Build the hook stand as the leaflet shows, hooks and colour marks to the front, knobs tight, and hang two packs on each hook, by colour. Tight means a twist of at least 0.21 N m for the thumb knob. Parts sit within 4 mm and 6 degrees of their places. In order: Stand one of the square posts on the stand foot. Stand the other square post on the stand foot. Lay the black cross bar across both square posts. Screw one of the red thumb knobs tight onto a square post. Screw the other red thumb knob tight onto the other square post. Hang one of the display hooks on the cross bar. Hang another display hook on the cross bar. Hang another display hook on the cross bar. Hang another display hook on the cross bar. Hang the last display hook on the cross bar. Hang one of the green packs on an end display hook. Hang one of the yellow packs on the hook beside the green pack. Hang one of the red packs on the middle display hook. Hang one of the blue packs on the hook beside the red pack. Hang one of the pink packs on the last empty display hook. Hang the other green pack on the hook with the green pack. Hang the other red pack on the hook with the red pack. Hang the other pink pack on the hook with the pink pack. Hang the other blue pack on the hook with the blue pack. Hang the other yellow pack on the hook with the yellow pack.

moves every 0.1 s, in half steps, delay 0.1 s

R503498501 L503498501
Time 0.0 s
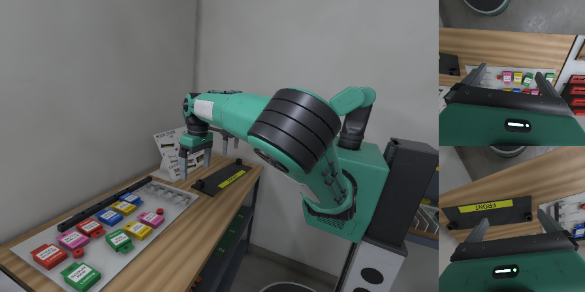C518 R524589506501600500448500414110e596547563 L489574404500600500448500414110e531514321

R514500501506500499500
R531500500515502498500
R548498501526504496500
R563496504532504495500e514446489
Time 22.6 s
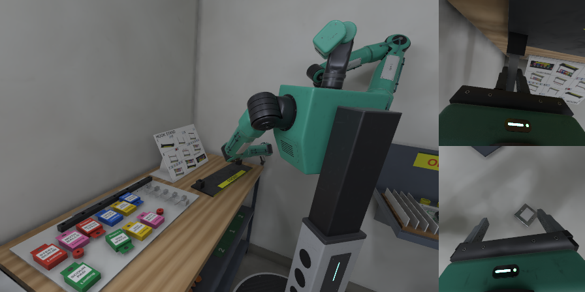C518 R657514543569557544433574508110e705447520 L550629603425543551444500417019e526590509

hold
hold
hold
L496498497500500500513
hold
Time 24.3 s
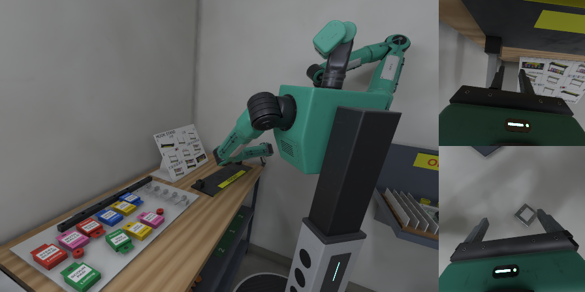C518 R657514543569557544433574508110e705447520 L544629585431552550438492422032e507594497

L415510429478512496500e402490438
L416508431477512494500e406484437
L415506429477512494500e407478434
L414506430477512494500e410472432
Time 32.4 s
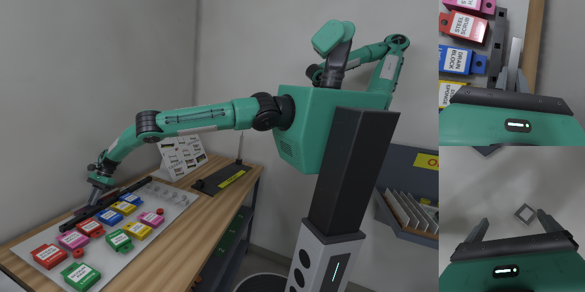C518 R656514543569557544433574508110e705447520 L373640444476583450409499541019e447540423

L557432518521488505500
L579438526526482507500
L592444533531478507500
L594448537535476506500
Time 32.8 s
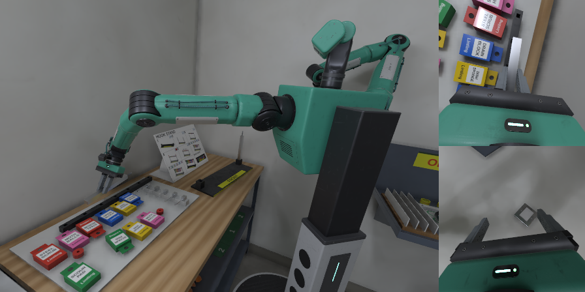C518 R656514543569557544433574508110e705447520 L388626450476590462405487529019e448521411

L595452543535476506500e516440453
L597456546535476506500
L597462551538476507500
L596466554539476509500
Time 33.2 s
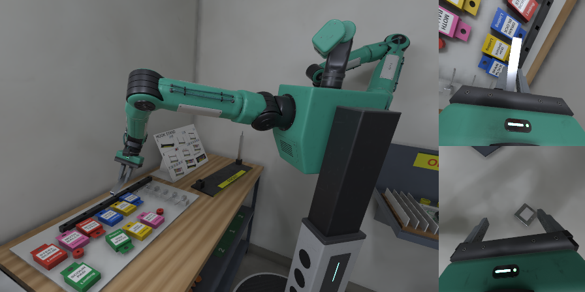C518 R656514543569557544433574508110e705447520 L408617460475595482403476507019e452509401

L597470555539476509500
L598474557539474509500
L596480558540474508500
L594484559540476508500
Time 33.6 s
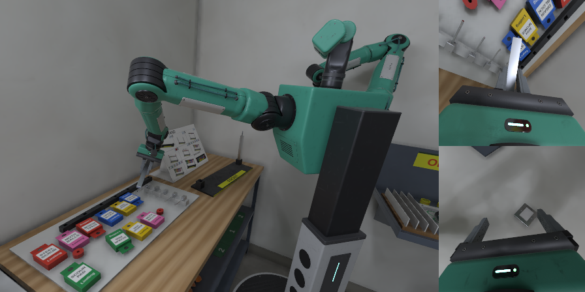C518 R656514543569557544433574508110e705447520 L425613472469595502406470483019e454504397

L594488559539476509500
L597492560539474509500
L596496558540474508500
L593500557540474508500
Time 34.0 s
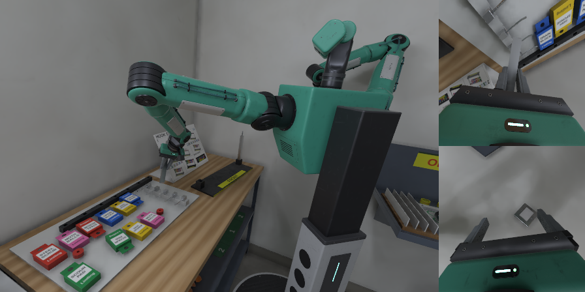C518 R656514543569557544433574508110e705447520 L445611485460589522414471458019e454507397

L594502555540472511500
L595504552540472511500
L592508551541474510500
L593510548541474510500
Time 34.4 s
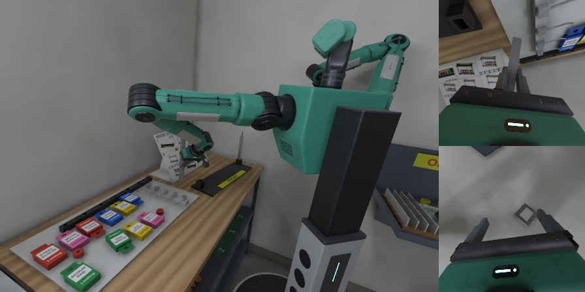C518 R656514543569557544433574508110e705447520 L465612498447576537427481434019e448521409

L590512543539474509500
L585512537536476508500e510618605
L563510526527482508500
L542504516517488507500
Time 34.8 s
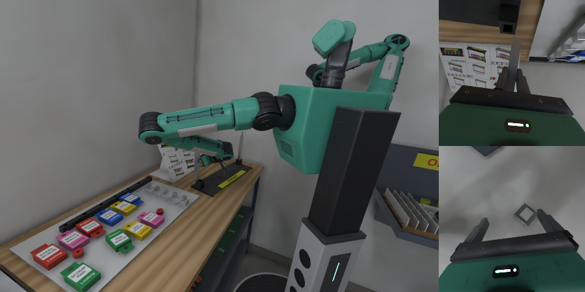C518 R656514543569557544433574508110e705447520 L484615508433559546443498418019e448551435

L522502504508494503500
hold
hold
hold
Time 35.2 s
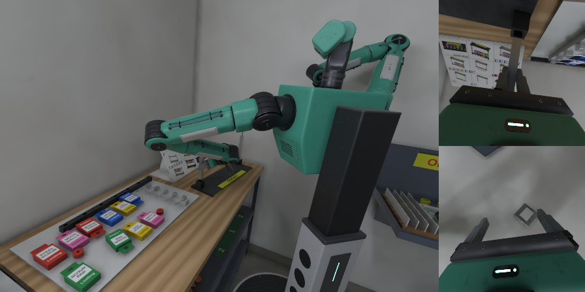C518 R656514543569557544433574508110e705447520 L487616509431556546445500417019e449555438

hold
hold
L502500499
L504504498
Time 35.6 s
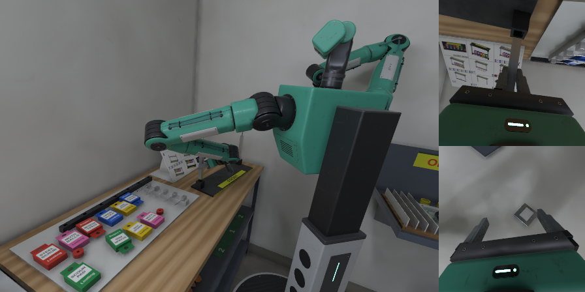C518 R656514543569557544433574508110e705447520 L487616509431556546445500417019e449555438

L503508496501502502500
L503508496
L503508496
L504508498
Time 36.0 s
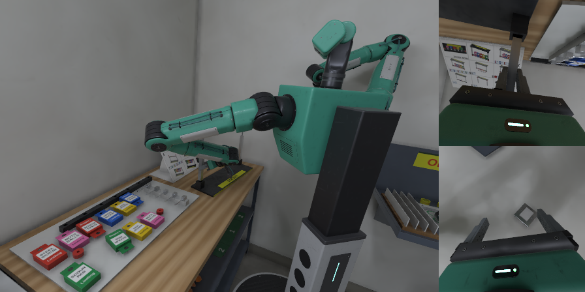C518 R656514543569557544433574508110e705447520 L487618508431556547444500417019e450556438

L502508499
L502508499
L502508499
L502510499
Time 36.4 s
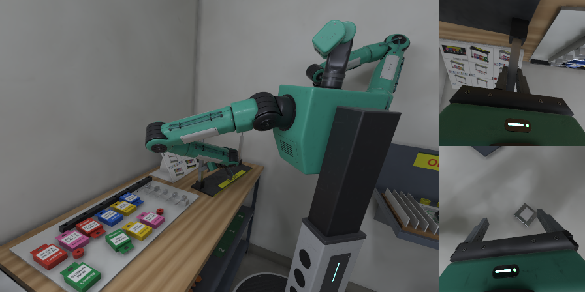C518 R656514543569557544433574508110e705447520 L487621509431556546444500417019e450557438

L502510499
L502508499
L502508499
L502508499
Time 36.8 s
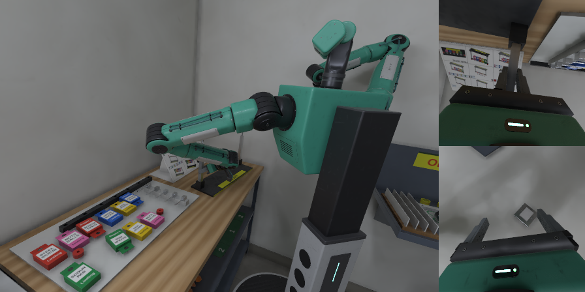C518 R656514543569557544433574508110e705447520 L487623509431556546444500417019e450558438

L502510499
L502510499
L502508499
L502508499
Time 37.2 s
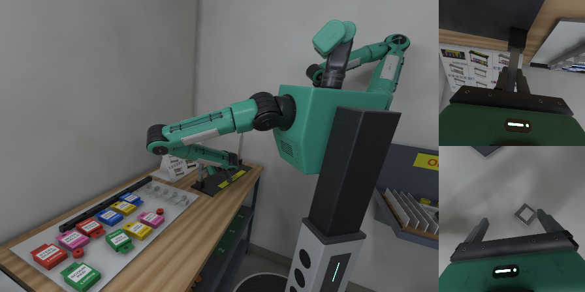C518 R656514543569557544433574508110e705447520 L487626509431556546444500417019e451560439

L502510499
L502510499
L502508499
L502506499
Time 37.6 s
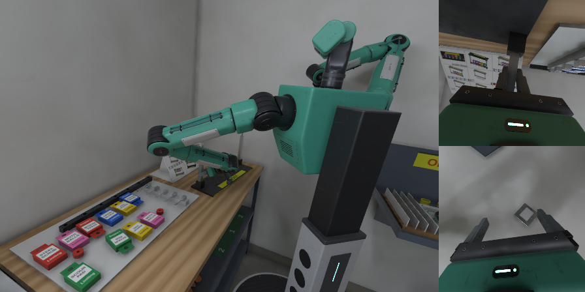C518 R656514543569557544433574508110e705447520 L487628508431556546444500417019e451561439

L502504499
hold
hold
hold
L502498499
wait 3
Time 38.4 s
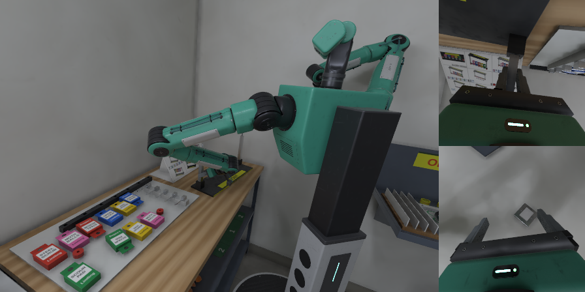C518 R656514543569557544433574508110e705447520 L487629508431556546444500417019e451561439

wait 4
L502498499500500500513
hold
hold
hold
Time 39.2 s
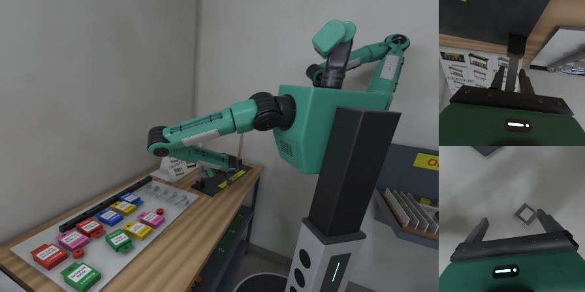C518 R656514543569557544433574508110e705447520 L487629509431556546444500417032e451561439

L504498495
L518494486
L532492474502500499500
L535492459501496497500
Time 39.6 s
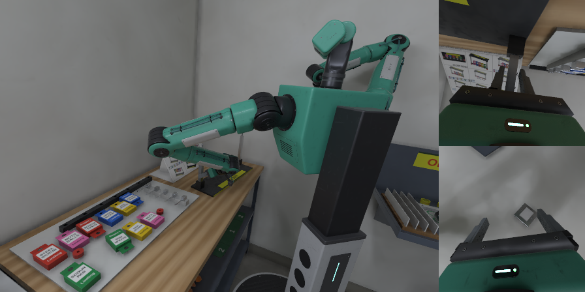C518 R656514543569557544433574508110e705447520 L490628506432556547444501417032e452563439

L527494448502490495500
L497502434504480486500
L463512425506470481500
L434510426508462476500
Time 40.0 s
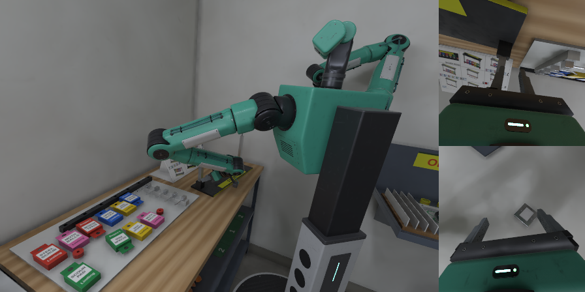C518 R656514543569557544433574508110e705447520 L491629495431560540454506412032e452563435

L416502434507456471500
L404496446507456471500
L400490460507458471500
L397488472507458471500
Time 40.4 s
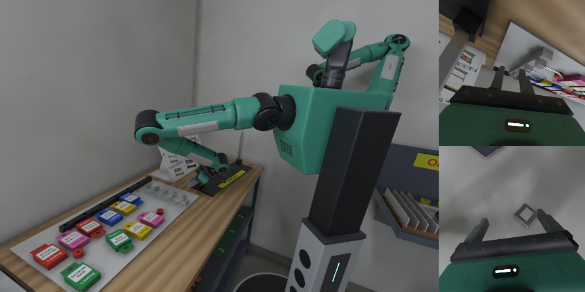C518 R656514543569557544433574508110e705447520 L470629480436574521491519402032e447537418

L396488478507458471500
L398490481508460473500
L397492484507460474500
L398494486507460474500e511456469
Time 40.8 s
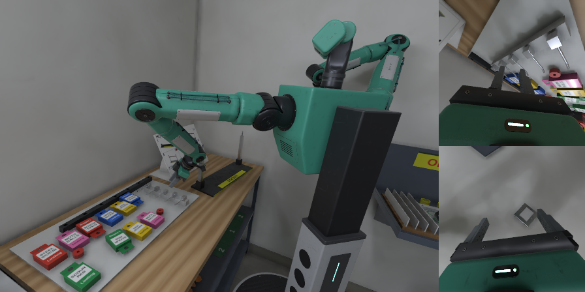C518 R656514543569557544433574508110e705447520 L449628476446584508521523405032e448521410

L396498487508460473500e510472472
L398502486508462473500
L399506483508460473500
L402510481508460473500
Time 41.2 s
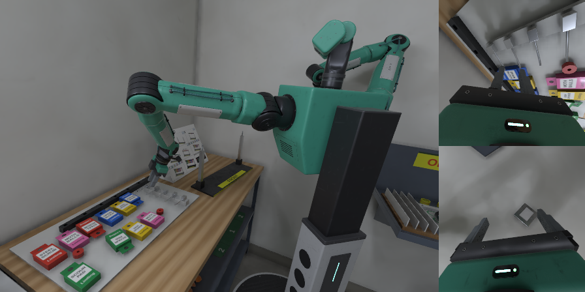C518 R656514543569557544433574508110e705447520 L426628473463593500553521418032e450514404

L403516479507460474500
L406522475507460474500
L409528473508460473500
L415532468508460476500
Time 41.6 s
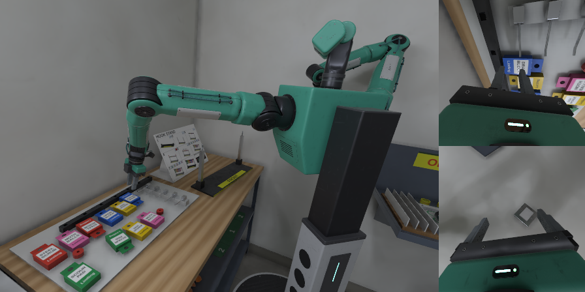C518 R656514543569557544433574508110e705447520 L402634467486599498581510443032e449519408

L425532469507464478500
L446524474505474484500
L466516482503484489500
L488506490502492495500
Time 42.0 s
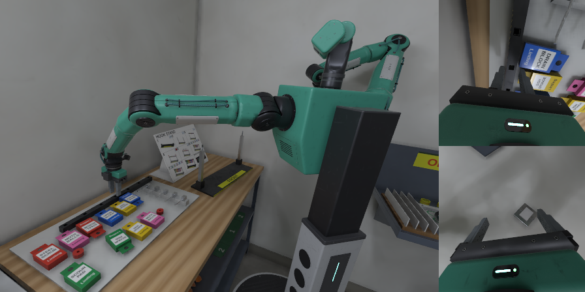C518 R656514543569557544433574508110e705447520 L389640461500600500592500461032e447528414

hold
L503496496
L501496497
L501498497
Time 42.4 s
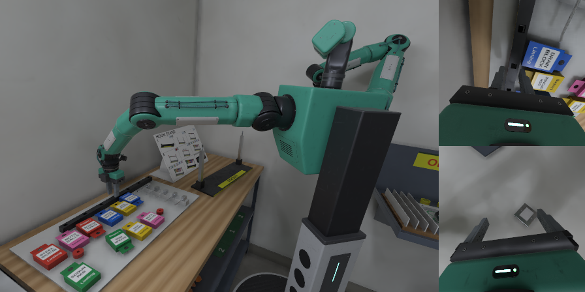C518 R656514543569557544433574508110e705447520 L389640461500600500592500462032e447528414

L501502497498500501500
L502506495
L502508495498500501500
L503506496
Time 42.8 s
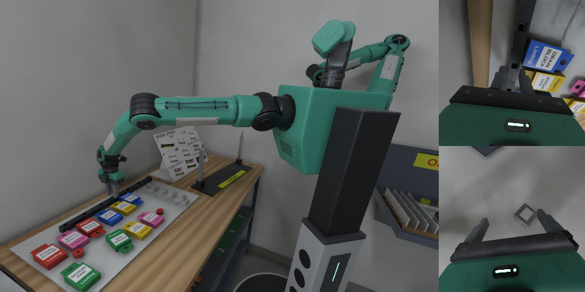C518 R656514543569557544433574508110e705447520 L389642460500600499592500462032e447529415

L504506498
L504508498
L504508498
L502508499
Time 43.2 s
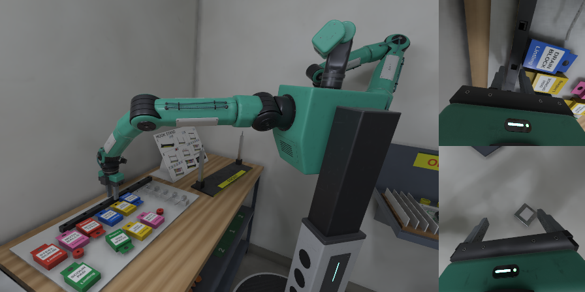C518 R656514543569557544433574508110e705447520 L389644460500600499592500462032e447530416

L502508499
L501508497
L501506497
L504506498
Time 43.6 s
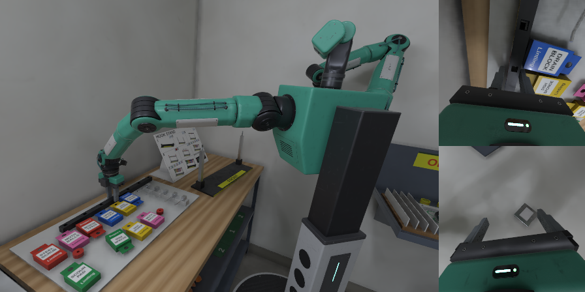C518 R656514543569557544433574508110e705447520 L388646460500600499592500462032e447532417

L504508498
L502506499
L502502499
hold
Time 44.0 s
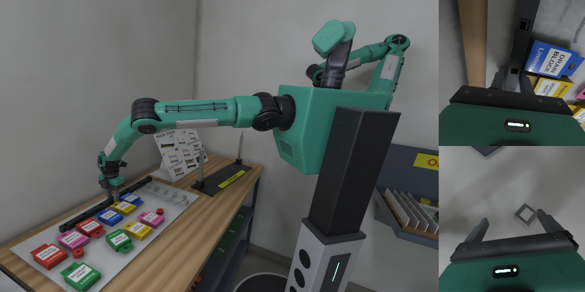C518 R656514543569557544433574508110e705447520 L389648460500600499592500462032e447533417

hold
L502496499501500502468
hold
hold
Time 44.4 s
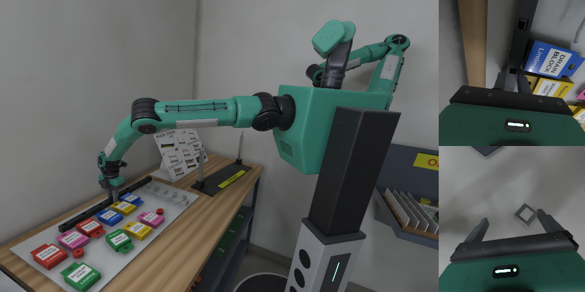C518 R656514543569557544433574508110e705447520 L389648460499600499592500462023e447533417

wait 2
L502486499
L504466498
L511442494500502500500
L520422487500508500500
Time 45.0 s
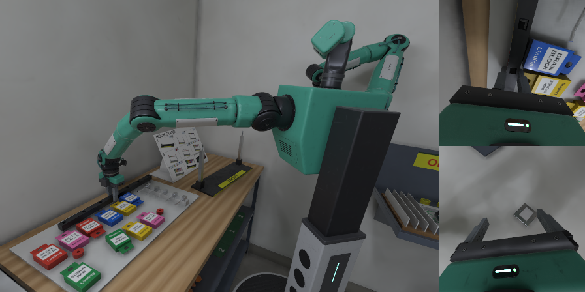C518 R656514543569557544434574508110e705447520 L389642460499600499592500461023e447528414

L538414478500516500500
L556412469500524500500
L566412466499530498500e525424440
L569412468499534498500
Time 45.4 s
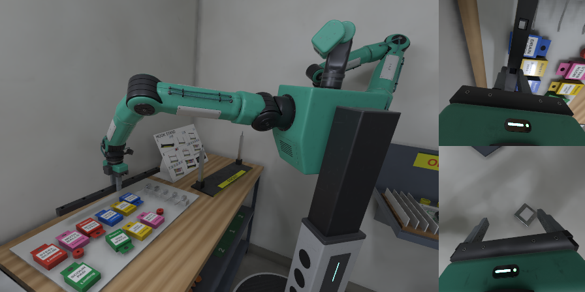C518 R656514543569557544433574508110e705447520 L399624454499600499584500446023e451511402

L570414474501536497500
L573412480499538498500
L575412488500542500500
L576414494500544500500
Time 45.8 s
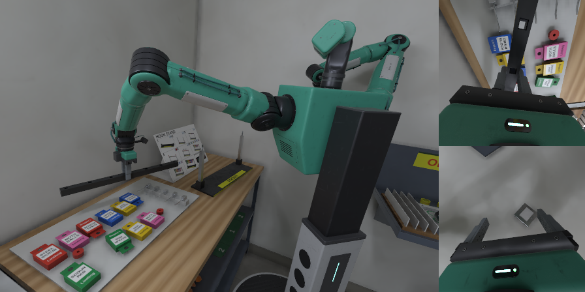C518 R656514543569557544434574508110e705447520 L414606450498600499565500424023e460495391

L577416505499546498500
L579418513499550498500
L580422523499552498500
L580426532499554498500
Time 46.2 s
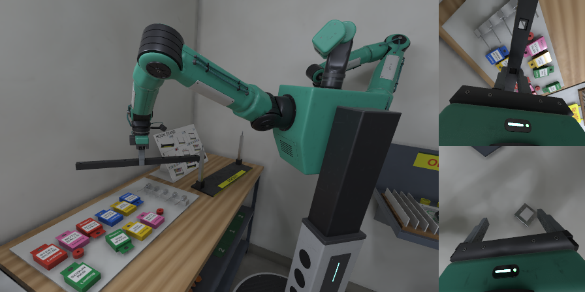C518 R656514543569557544433574508110e705447520 L431589454498600499532499405023e469485383

L580432541499556498500
L581436550501556497500
L579444560501558497500e489514506
L578452567500558500500e475526517
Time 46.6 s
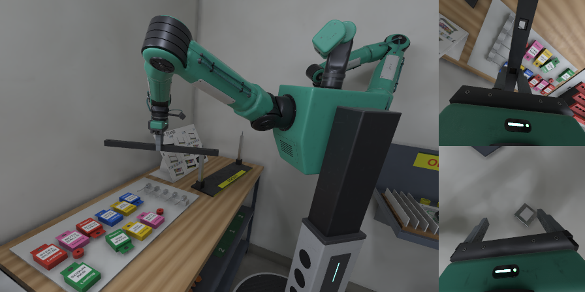C518 R656514543569557544433574508110e705447520 L445577463499600499495499400023e471483382

L578460572500558500500e464534530
L575466574499558498500e453544545
L575472578499558498500e444556557
L574478581502556499500e439578573
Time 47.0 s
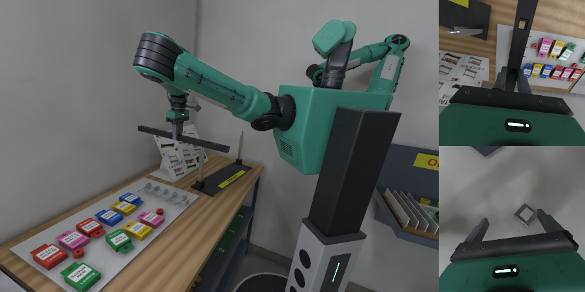C518 R656514543569557544433574508110e705447520 L461569480499600499452498412023e464490388

L572484582500554500500
L570488581500552500500
L567494580500550500500
L563498577500548500500e468654637
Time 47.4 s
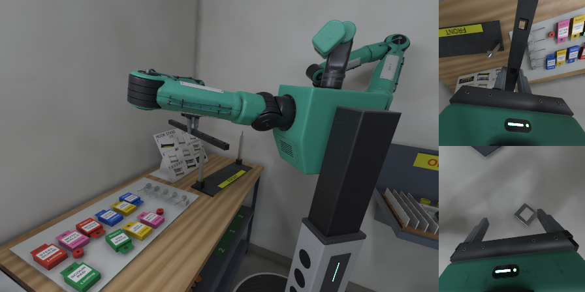C518 R656514543569557544433574508110e705447520 L477566500498600500418499443023e447520413

L564502579499548498500
L569504584500550500500e503598643
L571510585500552500500e511556634
L570512585502552499500e516520620
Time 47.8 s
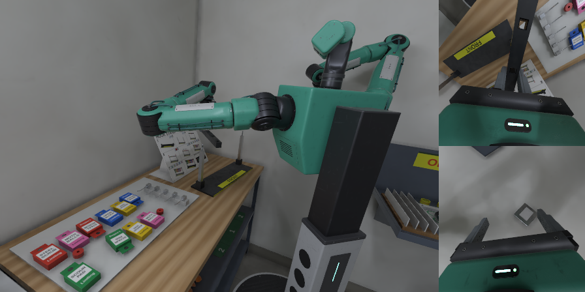C518 R656514543569557544433574508110e705447520 L488568517499600500404499473023e446540436

L569514584502550499500e519504610
L569518584500548500500e522488606
L568522582500548500500e526486601
L568524582502548499500e532490596
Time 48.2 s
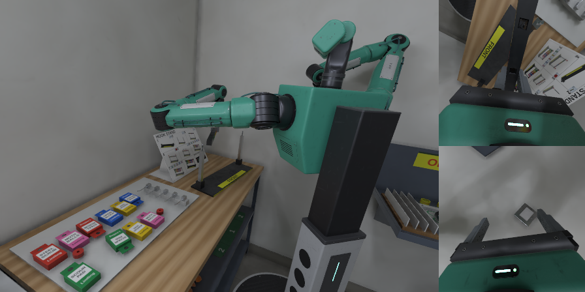C518 R656514543569557544433574508110e705447520 L504573538499600499401499517023e450541467

L566524578502546499500e538502590
L562526576502544499500e546514587
L554526564500538500500e543516573
L540518547499528498500
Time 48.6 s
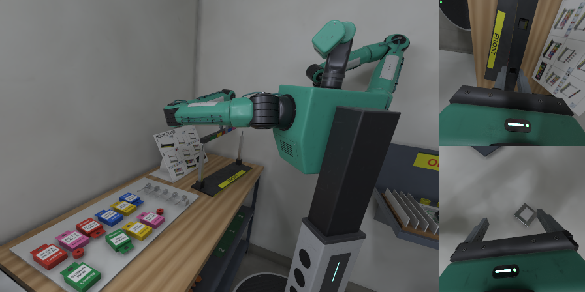C518 R656514543569557544433574508110e705447520 L517579555499600500413499549023e459542485

L526510527501516497500
L511504508502506499500
L502498499
hold
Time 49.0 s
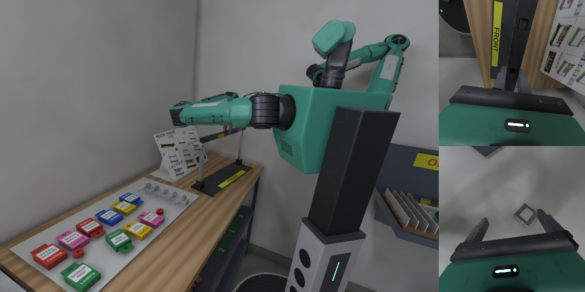C518 R656514543569557544433574508110e705447520 L520580559499600500417499555023e461543489

hold
hold
hold
L500498496
